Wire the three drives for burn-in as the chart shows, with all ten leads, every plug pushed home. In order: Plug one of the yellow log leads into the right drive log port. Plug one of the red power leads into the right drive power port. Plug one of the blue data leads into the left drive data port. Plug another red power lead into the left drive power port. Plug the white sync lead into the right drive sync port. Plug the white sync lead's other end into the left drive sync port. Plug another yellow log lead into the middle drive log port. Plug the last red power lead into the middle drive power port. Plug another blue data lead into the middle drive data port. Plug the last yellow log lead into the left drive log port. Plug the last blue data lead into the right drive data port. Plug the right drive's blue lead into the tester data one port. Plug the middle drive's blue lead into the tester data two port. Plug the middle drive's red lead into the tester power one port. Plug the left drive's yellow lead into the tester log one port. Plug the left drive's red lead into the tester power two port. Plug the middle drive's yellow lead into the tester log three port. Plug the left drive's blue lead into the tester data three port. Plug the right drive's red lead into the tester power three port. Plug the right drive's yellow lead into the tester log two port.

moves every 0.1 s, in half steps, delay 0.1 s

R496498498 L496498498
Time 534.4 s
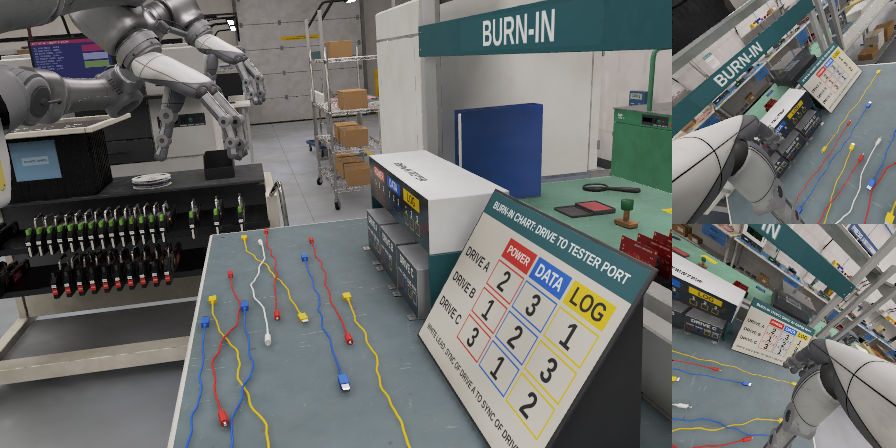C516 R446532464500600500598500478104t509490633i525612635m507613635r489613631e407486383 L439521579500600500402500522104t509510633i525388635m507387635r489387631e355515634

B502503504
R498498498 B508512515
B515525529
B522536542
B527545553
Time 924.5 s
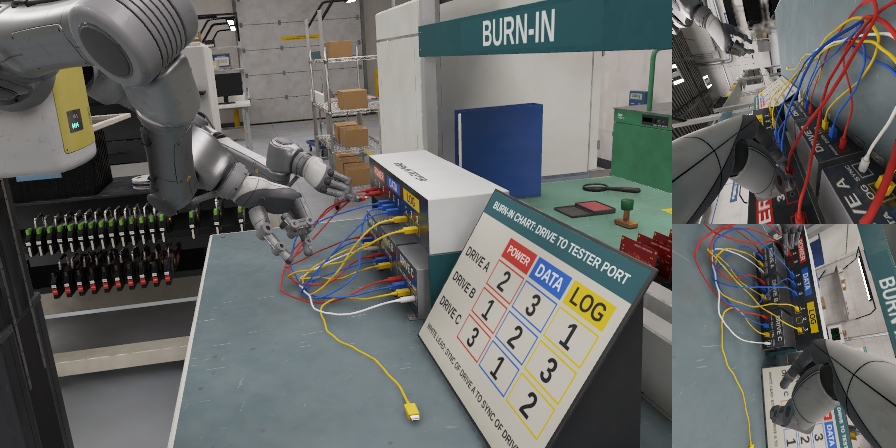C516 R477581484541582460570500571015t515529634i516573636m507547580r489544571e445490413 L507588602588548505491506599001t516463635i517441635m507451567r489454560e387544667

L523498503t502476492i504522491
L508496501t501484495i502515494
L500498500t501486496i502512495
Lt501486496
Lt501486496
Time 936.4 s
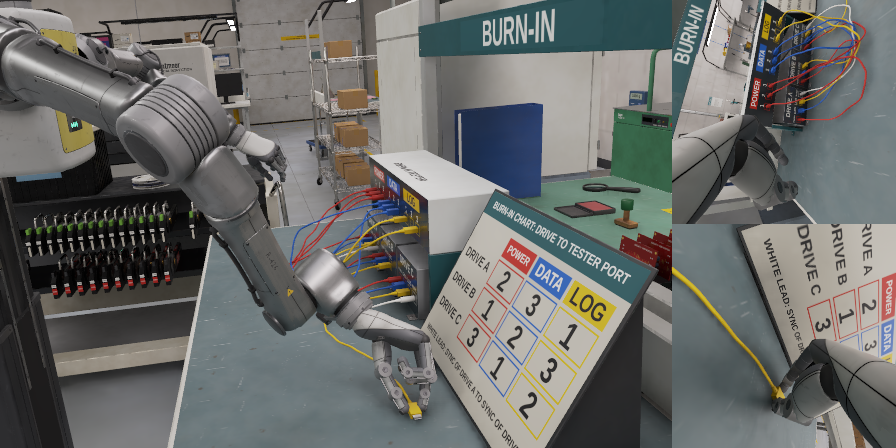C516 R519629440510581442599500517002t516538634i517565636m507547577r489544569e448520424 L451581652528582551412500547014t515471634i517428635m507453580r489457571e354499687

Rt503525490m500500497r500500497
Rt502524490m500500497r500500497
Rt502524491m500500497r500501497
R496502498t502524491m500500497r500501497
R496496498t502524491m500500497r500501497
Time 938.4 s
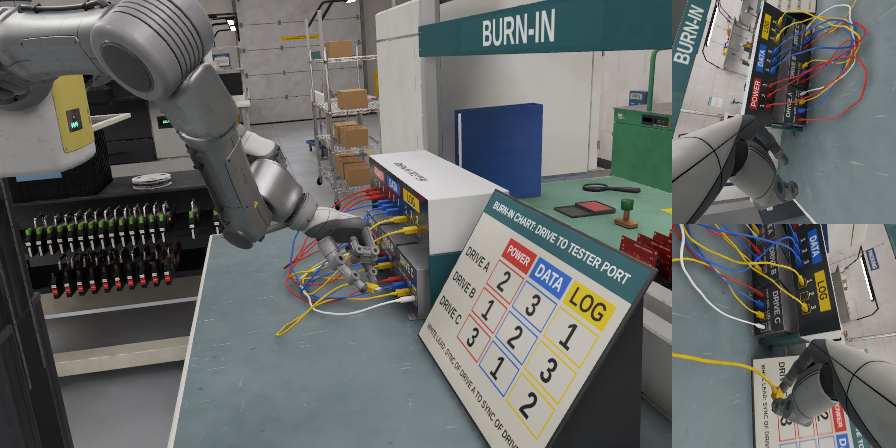C516 R505594481544581462566500575003t516538634i517564636m507549568r489546560e448494417 L451581652528582551412500547014t515471634i517428635m507453580r489457571e354499687

R484470588502460500500t503525490e520482530
R486470588502462500500t503525490e522480530
R488470588502462500500t503525490
R486470588502460502500t503525490
R488470586502460502500t503525490
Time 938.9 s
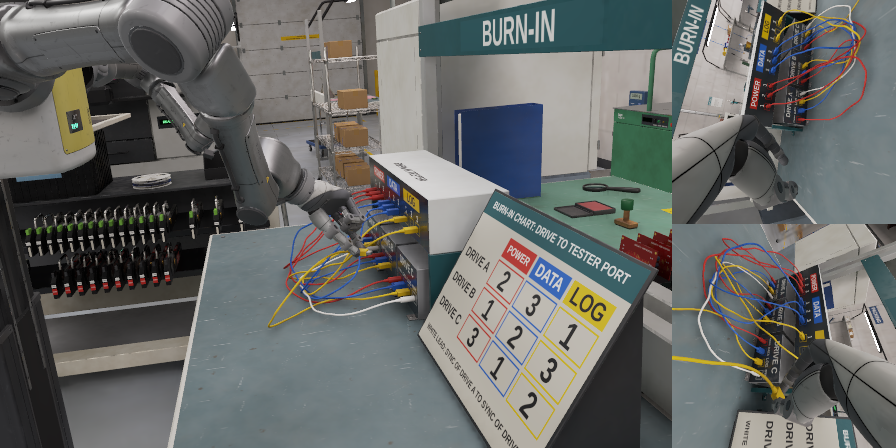C516 R502587506555581479536499593003t516538634i517565636m507549568r489546560e453490424 L451581652528582551412500547014t515471634i517428635m507453580r489457571e354499687

R492474586502460500500t503525490e521490538
R508484582502460500500t503525490
R525496580500462500500t503525490
R547510571502464500500t503525490
R562520561502466500500t503525490
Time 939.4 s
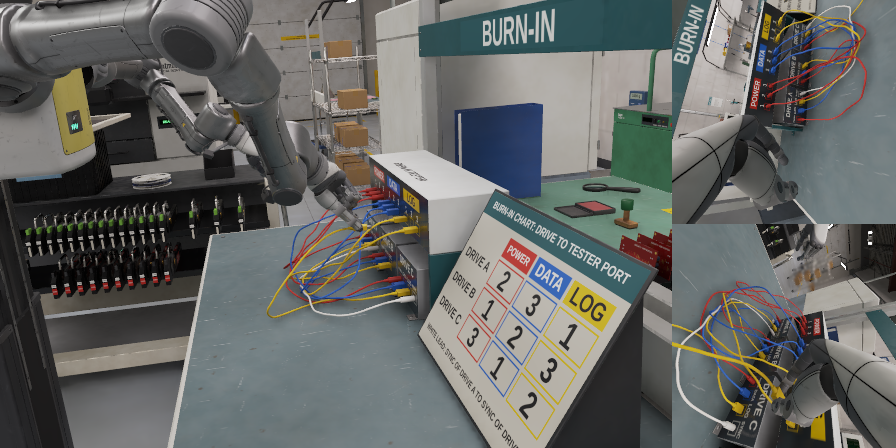C516 R505583529559581500501500600003t516538634i517565636m507549568r489546560e459489434 L451581652528582551412500547014t515471634i517428635m507453580r489457571e354499687

R565520543502474502500t503525490
R560512529502484500500t503525490
R548504515502494500500t503525490
R535498506t503525490
R518498500t503525490
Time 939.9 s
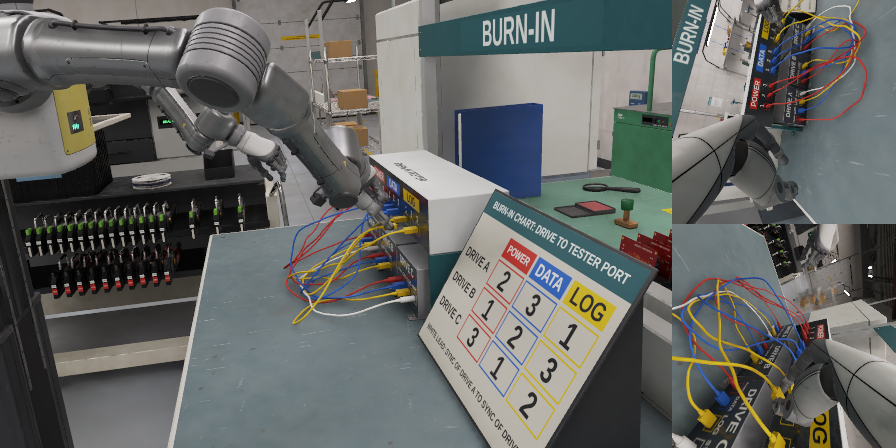C516 R520587539558581510484499599003t516538634i517565636m507549568r489546560e462501442 L451581652528582551412500547014t515471634i517428635m507453580r489457571e354499687

Rt502522492i504477491
Rt502515496i503484495
Rt501512496i502487496
Rt501513496
Rt502513496
